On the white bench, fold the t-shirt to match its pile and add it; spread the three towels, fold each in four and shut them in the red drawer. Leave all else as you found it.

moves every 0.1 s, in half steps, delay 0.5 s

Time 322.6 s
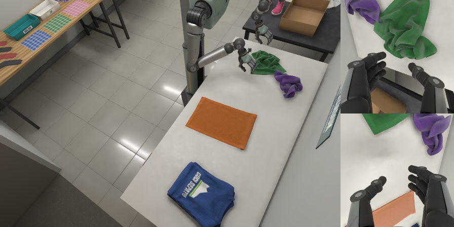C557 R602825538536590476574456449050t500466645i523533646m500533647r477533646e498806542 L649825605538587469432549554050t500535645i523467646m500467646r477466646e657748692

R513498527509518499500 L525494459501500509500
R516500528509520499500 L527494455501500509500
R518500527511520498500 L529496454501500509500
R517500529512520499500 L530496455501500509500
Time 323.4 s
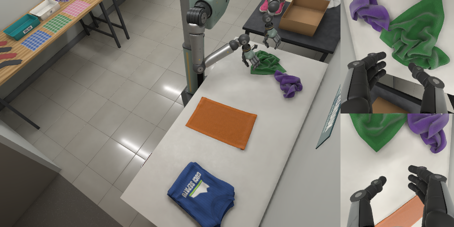C557 R609826548531593479558464427050t500466645i523533646m500533647r477533646e511806539 L661824588527592470426539555050t500535645i523467646m500467646r477466646e659747681

R516504523516530502500 L525502462502484511500
R515506522516532502500 L524506464503480512500
R513506520516532502500 L524508467505480511500
R513508520518532502500 L523510465504478509500
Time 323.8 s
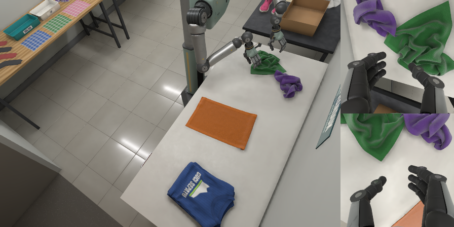C557 R613826554527594481543471415050t500466645i523533646m500533647r477533646e518806541 L667824579519594471422532554050t500535645i523467646m500467646r477466646e661746673

R512510518517530503500 L520512469504480509500
R511510517514528503500 L518514473504480509500
R511510512513526501500 L516514474503482508500
R510510510513524501500 L516514477503484508500
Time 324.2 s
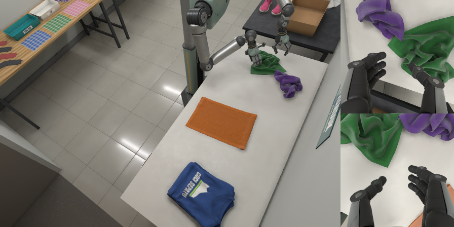C557 R617828558523596486524480405050t500466645i523533646m500533647r477533646e525807545 L672825572514596476414524544050t500535645i523467646m500467646r477466646e660746662

R508510512512522499500 L514514481503486508500
R507510510510520500500 L510512483502486506500
R506508508508518502500 L508512487501486504500
R503506505508516502500 L508510490501490504500
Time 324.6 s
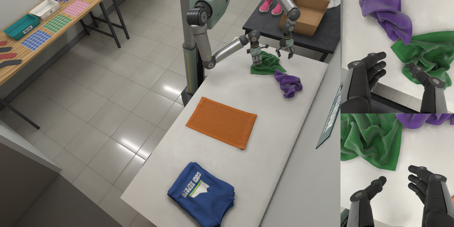C557 R620831562518598494501493400050t500466645i523533646m500533647r477533646e529807550 L677829565510598481406515530050t500535645i523467646m500467646r477466646e659747651

R501502504 L504506495501494504500
L499500498
hold
hold
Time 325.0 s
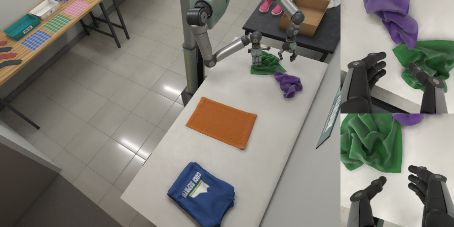C557 R622833564517599498488500401050t500466645i523533646m500533647r477533646e531808554 L679832562506598483403510521050t500535645i523467646m500467646r477466646e656748644

R497500499
R497510499e503508501 L498508501e499504496
R498524501e504524499 L498524501e501520494
R498540501e504540502 L497540499e498538494
